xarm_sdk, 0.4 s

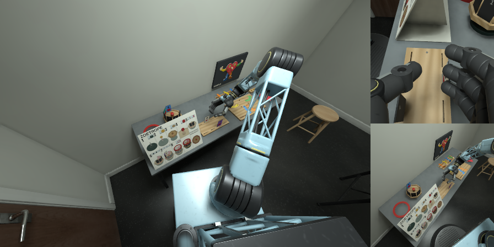R 643 -138 157, -30 75 -59, 93 37 0, 29, tips 0 -27 176, 30 26 178, 0 25 178, -30 26 178. Camera 13 193 918, 59 -8 -81, -14 -99 0
arm.set_servo_cartesian([642.7, -138.2, 156.5, 179.8, -54.2, 111.9])
arm.set_gripper_position(164)
arm.move_thumb(0.0, -27.3, 175.9)
arm.move_index(30.3, 25.8, 178.0)
arm.move_middle(0.0, 25.4, 177.7)
arm.move_ring(-30.3, 25.8, 177.8)

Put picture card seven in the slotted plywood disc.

arm.set_servo_cartesian([605.5, -198.8, 118.1, 180.5, -54.4, 111.9])
arm.set_gripper_position(165)
arm.move_thumb(0.0, -28.3, 175.6)
arm.move_index(30.3, 26.1, 178.1)
arm.move_ring(-30.3, 26.1, 177.9)
